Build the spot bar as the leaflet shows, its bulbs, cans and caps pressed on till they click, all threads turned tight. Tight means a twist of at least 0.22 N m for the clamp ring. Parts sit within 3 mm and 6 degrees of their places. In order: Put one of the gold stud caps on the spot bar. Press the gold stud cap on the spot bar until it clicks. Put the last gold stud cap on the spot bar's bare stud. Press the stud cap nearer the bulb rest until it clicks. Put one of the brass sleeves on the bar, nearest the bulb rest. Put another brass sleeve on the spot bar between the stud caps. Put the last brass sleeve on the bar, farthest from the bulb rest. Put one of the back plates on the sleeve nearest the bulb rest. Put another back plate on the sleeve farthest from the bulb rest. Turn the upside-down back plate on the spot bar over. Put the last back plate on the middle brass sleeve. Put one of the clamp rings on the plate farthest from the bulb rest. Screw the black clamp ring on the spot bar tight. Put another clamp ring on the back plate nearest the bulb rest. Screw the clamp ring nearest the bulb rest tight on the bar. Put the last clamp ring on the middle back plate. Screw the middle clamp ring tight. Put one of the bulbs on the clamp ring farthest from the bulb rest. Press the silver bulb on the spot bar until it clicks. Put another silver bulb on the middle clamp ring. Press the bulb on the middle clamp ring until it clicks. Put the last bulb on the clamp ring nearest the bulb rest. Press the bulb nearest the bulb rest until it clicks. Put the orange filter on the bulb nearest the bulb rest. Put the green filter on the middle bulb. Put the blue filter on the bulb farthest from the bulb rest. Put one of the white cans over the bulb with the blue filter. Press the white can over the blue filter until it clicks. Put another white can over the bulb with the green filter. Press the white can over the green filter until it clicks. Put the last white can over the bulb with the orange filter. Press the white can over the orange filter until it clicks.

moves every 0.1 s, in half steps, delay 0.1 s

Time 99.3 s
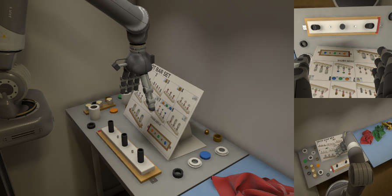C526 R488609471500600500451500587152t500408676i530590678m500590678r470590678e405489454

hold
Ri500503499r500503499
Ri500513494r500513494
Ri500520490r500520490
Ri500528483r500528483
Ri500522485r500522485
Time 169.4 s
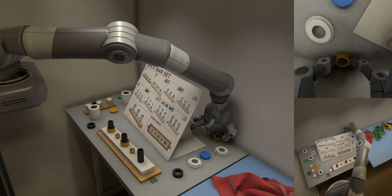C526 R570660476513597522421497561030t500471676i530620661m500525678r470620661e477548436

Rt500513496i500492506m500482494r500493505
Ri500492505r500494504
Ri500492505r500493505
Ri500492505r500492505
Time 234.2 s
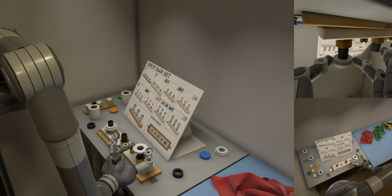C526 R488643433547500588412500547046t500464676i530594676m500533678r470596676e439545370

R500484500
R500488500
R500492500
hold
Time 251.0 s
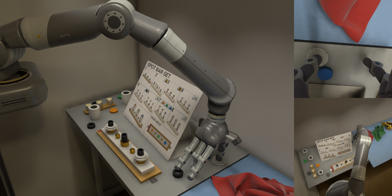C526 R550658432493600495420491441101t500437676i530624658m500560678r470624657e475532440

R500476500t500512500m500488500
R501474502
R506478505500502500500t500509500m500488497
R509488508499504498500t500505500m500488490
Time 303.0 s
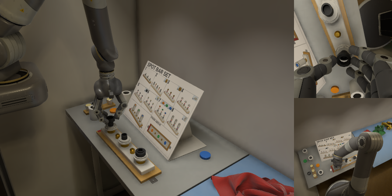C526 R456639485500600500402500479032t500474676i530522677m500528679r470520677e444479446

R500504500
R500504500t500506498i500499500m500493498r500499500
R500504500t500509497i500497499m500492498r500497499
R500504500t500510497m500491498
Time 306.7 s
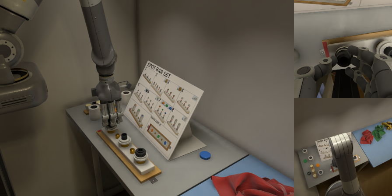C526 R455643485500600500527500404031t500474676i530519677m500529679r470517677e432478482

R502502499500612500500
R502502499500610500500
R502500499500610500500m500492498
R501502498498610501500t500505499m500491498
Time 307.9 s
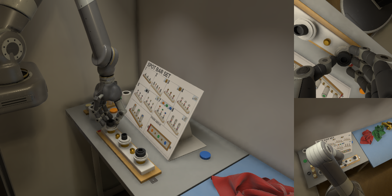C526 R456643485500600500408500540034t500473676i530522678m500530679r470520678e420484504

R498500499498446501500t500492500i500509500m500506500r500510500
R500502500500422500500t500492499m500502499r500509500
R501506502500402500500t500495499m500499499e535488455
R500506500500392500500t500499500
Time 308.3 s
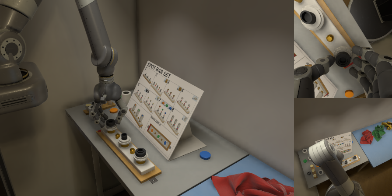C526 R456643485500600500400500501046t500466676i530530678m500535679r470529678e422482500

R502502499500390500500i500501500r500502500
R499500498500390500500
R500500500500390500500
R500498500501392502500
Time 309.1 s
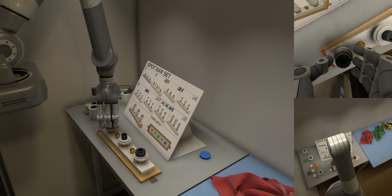C526 R456644485500600500512500401045t500465676i530532678m500533678r470533678e432479483

R500500500500392500500
R498500499501392502500
R499500498501392502500
R502500499500392500500
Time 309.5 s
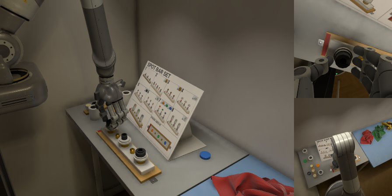C526 R455644485500600500582500443045t500465676i530532678m500533678r470533678e435478478

R500500500500390500500
R498500501500390500500
R500500500500392500500
R502500499500392500500
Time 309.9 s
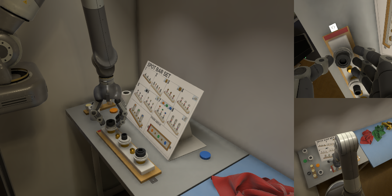C526 R456644485500600500597500525045t500465676i530532678m500533678r470533678e437478475

R500500500501392502500
R500500500500390500500
R499500498500390500500
R498500501500392500500
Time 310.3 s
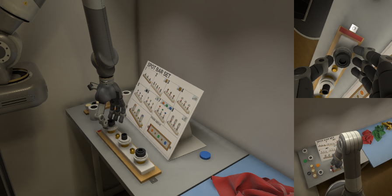C526 R456644485500600500545500589045t500465676i530532678m500533678r470533678e439478470

R502500499500392500500
R502500499500392500500
R500500500500392500500
R498500501500390500500
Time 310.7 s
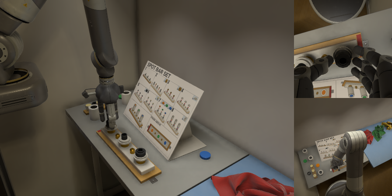C526 R456644485500600500463500593045t500465676i530532678m500533678r470533678e442479464

R499500498500390500500
R500500500500394500500
R500500500500396500500t500501500
R502500499500410500500t500505500i500496500m500491500r500492500
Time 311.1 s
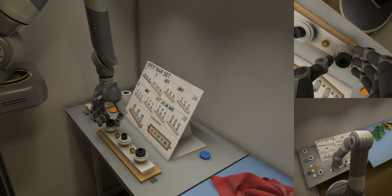C526 R456644485500600500406500533045t500465676i530532678m500533678r470533678e445481457

R504500501500430500500m500490500r500490500
R504500501500456500500t500505500m500495500r500496500
Rt500505500i500496500m500501499r500496500
R502500501500498500500t500505500i500496500m500501499
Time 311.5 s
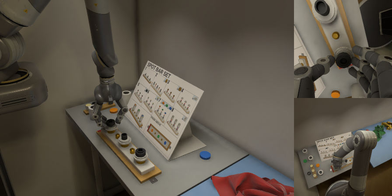C526 R456644485500600500402500479037t500469676i530529678m500529679r470526678e447482452

hold
Rt500504499i500499500m500496499
R500498500500518500500t500512496i500495499m500491498r500495499
R499498498500546500500t500521492i500491497m500486497r500490497
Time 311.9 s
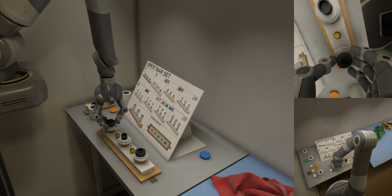C526 R456644485500600500402500478035t500473676i530525678m500531678r470524678e448482451

R498500499500574500500t500522491i500490497m500485496r500490497e492494517
R498500499500594500500t500522491i500492497m500482495r500491497
R495498497500604500500t500518493i500497499m500483496r500497499
R494498500500610500500t500514495i500500501m500486497r500500501
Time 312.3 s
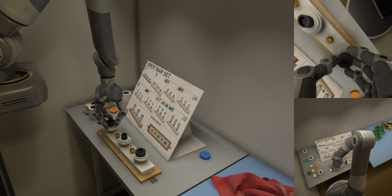C526 R457644484500600500404500530031t500477675i530516675m500531678r470514675e446481455

R494498502500612500500t500511496i500503501m500487497r500503501
R494498502500612500500t500510497i500504502m500488498r500504502
R495500504500612500500t500508497i500504501m500490498r500504501
R497500503498612501500t500507498i500504501r500504501
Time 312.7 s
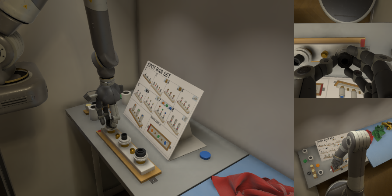C526 R456644484500600501459499591032t500476675i530517675m500531678r470515676e443479462

R497500503498612501500t500506498i500503501m500492498
R497500503499614498500m500491498
R499500504499612498500t500509497i500500501m500490498
R499500504500612500500t500510497i500499500m500489498r500499500
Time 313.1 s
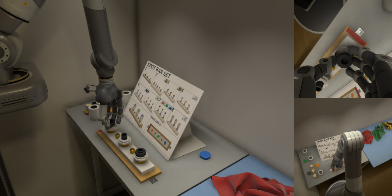C526 R455644484500600500543500590033t500475676i530521677m500531678r470519676e439479470

R501500504500612500500t500511497
R501500504500610500500t500510497
R501500504500612500500t500509497m500490498
R503500503500612500500t500508497m500491498r500501500
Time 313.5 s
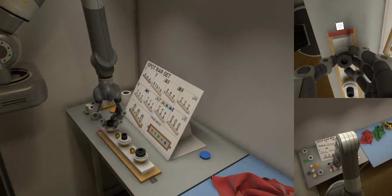C526 R455644485500600500597500526032t500475676i530520677m500530679r470518676e437478475

R503500503500610500500t500507498i500501500m500492498
R502500501500612500500t500506498
R504500501500612500500r500501500
R504500501500610500500t500507498m500491498
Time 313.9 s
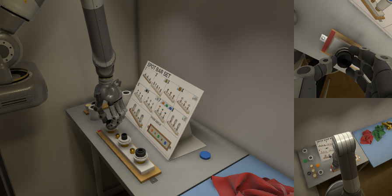C526 R455644485500600500582500443033t500474676i530521677m500530679r470519676e435479479

R502500499500610500500t500509497
R502500499500612500500t500511497i500499500m500490498r500499500
R504500499500612500500r500498500e490502522
R501500498500610500500i500498500
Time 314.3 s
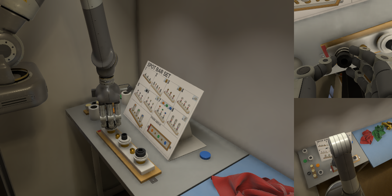C526 R456645486500600500510500400033t500474676i530521677m500530679r470519677e433479483

R501500498500610500500t500510497i500499500r500499500
R501500498498610501500t500508498i500501500m500491498r500501500
R501500496498610501500t500505498m500492498r500502500e476510540
R499500496500612500500t500504499i500503501m500493499r500503501
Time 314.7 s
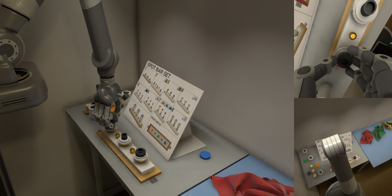C526 R456645485500600500431500428033t500475676i530520677m500531679r470518677e429481491

R499500496500610500500t500503499m500493498
R499502498500610500500t500505499m500492498
R499502498498598501500t500503499i500500499m500496499r500500499
R499500498498576501500t500501500i500499499m500501500r500499499
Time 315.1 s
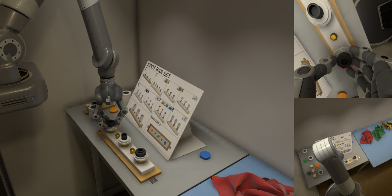C526 R456645485500600501400500506033t500474676i530523678m500530679r470520677e424483500

R498500501499542498500t500499500i500501500m500502500r500501500
R494500502500506500500t500497500i500503500m500503500r500503500
R494500502500474500500t500496500i500504500m500504500r500505500
R498500501500450500500t500492500i500508501m500506500r500510501
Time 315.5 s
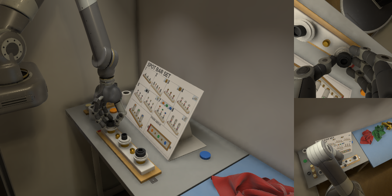C526 R456645485500600500408500540037t500472676i530523677m500532679r470521677e421485504

R500500500500430500500t500493499i500508501m500502499r500510501
R500500500500410500500m500498499
R500500500500398500500t500498499e528484454
R500500500500394500500i500502500r500502500
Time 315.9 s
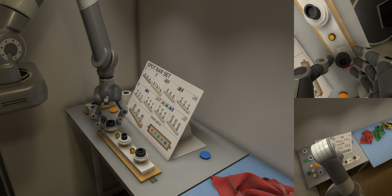C526 R456645485500600500401500488048t500465676i530531678m500536678r470531678e424483499

R502500499500396500500t500501500
R500500500500396500500
R500500500500394500500
R499498498501396502500
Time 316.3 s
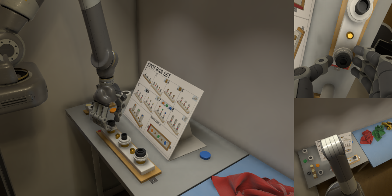C526 R456645485500600500441500419046t500465676i530533678m500534678r470532678e430480489

R500498500501398502500
R500500500500396500500
R500500500500396500500
R500500500500396500500
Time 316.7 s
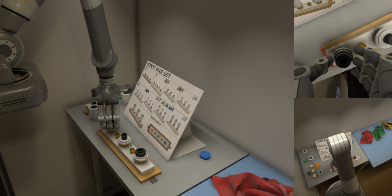C526 R456645485500600500518500402046t500465676i530533678m500534678r470532678e433479483

R500500500500398500500
R500500500501396502500
R499500498501396502500
R499500498500396500500
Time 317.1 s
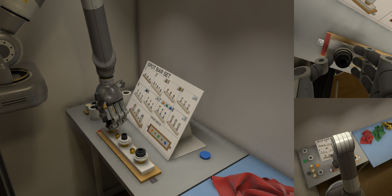C526 R456645485500600500584500446046t500465676i530533678m500534678r470532678e436479479

R500500500500396500500
R500500500500396500500
R500500500500396500500
R500500500500398500500
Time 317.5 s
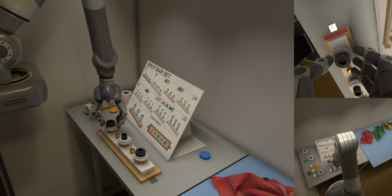C526 R456645485500600500597500524046t500465676i530533678m500534678r470532678e438479475

R500500500500398500500
R500500500500396500500
R499500498500396500500
R499500498500396500500
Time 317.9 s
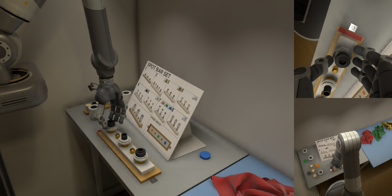C526 R456645485500600500549500587046t500465676i530533678m500534678r470532678e439479471

R500500500500396500500
R500500500498396501500
R500500500498396501500
R500500500500396500500e518506461
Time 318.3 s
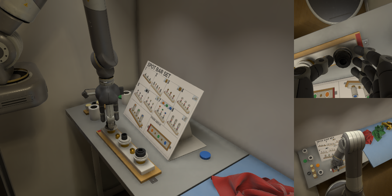C526 R456645485500600500470500595046t500465676i530533678m500534678r470532678e442480466

R502500499500408500500t500504500i500495500m500492500r500496500
R503500497500430500500m500490500
R504500499500458500500t500504500m500495500
R502500499500484500500t500504500i500495500m500501499r500496500
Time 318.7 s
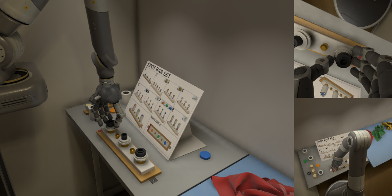C526 R456645485500600500416500554039t500467676i530530678m500530678r470530678e445481459

R501500498t500504500i500495500m500501499
Rt500504500r500496500
Rt500499500i500501500r500501500
R500500500500516500500t500508498i500497499m500494499r500497500
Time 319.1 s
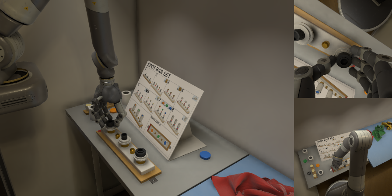C526 R456645484500600500412500548037t500471676i530524678m500532678r470526678e445481458

R499500498500542500500t500517494i500492497m500489497r500493498
R499500498500572500500t500523491i500488496m500486496r500489497
R498500499500596500500m500485496
R496498501500610500500t500521492i500493499m500482496r500493498
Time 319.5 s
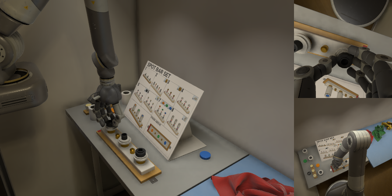C526 R456645484500600500431500573034t500475675i530518675m500532678r470520676e444481461

R495498504500614500500m500481496
R495498506500612500500
R497498505500612500500t500518493i500500501
R498498507499612498500t500515495i500502501m500485497r500502501
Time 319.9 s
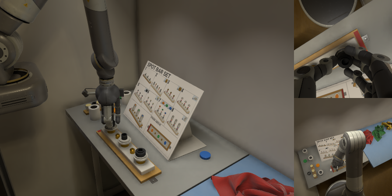C526 R455645483499600500510500600033t500476674i530511674m500532678r470514674e442480467

R500498506499612498500t500512496i500503501m500486497r500503501
R502500506500614500500t500510497i500504501m500488497r500504502
R502500506500614500500t500508498i500504501m500489498r500504502
R504500505500612500500t500507498i500504501r500504502
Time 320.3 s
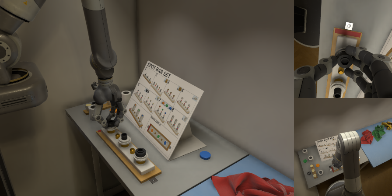C526 R455645484500600500582500557034t500475675i530514676m500532678r470516675e439479473

R504500505500612500500r500503501
R503500503500614500500t500514495i500499499m500486496r500498499
R503500503500612500500t500522491i500494498m500482495r500493497
R505500503500612500500t500523491i500493498
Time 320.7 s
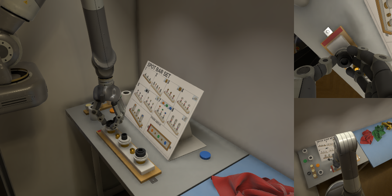C526 R455645485500600500596500474034t500474676i530517676m500531679r470519677e437479477

R504500501500614500500t500523491i500494498m500480495r500494498
R506500500500614500500
R506500498500612500500m500479494
R505500496500612500500i500499500
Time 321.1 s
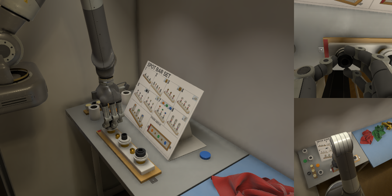C526 R455645486500600500542500409033t500476675i530510674m500532679r470512674e435479482

R505500494500614500500
R503500495500614500500
R502500493500614500500e484506530
R500500494500600500500
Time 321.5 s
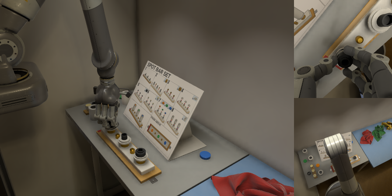C526 R456645486500600500458500409033t500476675i530509674m500532679r470511674e431480488

R498500494500578500500
R498500494500562500500
R497498497500556500500
R497498497500556500500
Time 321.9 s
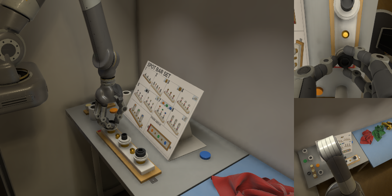C526 R457645485500600500412500452033t500476675i530509674m500532679r470511674e428482495

R496500495500558500500i500499500m500478494r500499500
R496500495500558500500m500477494
R494500495500556500500t500521492
R494500495500556500500i500499500r500499500
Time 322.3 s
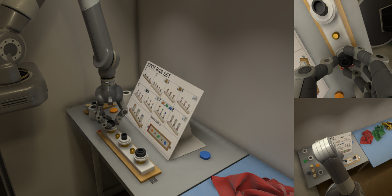C526 R457645485500600500400500493030t500478675i530509674m500531679r470510674e425484500

R494500495500558500500i500499500m500477493e488506516
R494500495500546500500
R493500498500522500500
Rt500518493i500501501m500478494r500501501
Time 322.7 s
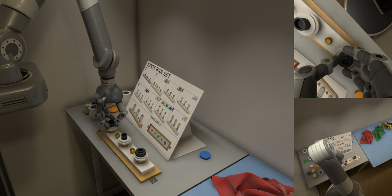C526 R457645485500600500405500531030t500478675i530508674m500531679r470510674e423485503

hold
Rt500517494m500479494
R500500500500500500500t500517493r500501500
hold
Rm500478494
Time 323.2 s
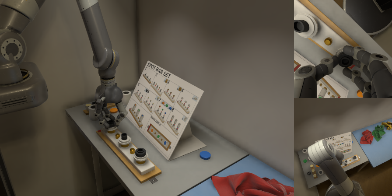C526 R457645485500600500405500532030t500478675i530509675m500532679r470511675e423485504

hold
R500500500500500500500
hold
hold
hold
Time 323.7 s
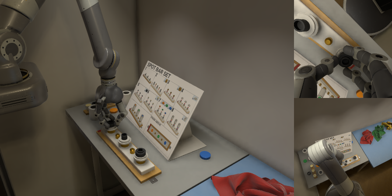C526 R457645485500600500405500531032t500478675i530509675m500533679r470511675e423486504

Rt500511496m500484496
Rt500503499m500495499
Rt500499500i500501500m500501500r500501500
Rt500498500i500503500m500502500r500503500
Rt500497500i500504500m500503500r500504500
Rt500496500i500507501m500504500r500506501
Rt500485500i500522502m500511499r500518502
Ri500527503m500508499r500519503
Ri500522502m500502499r500516502
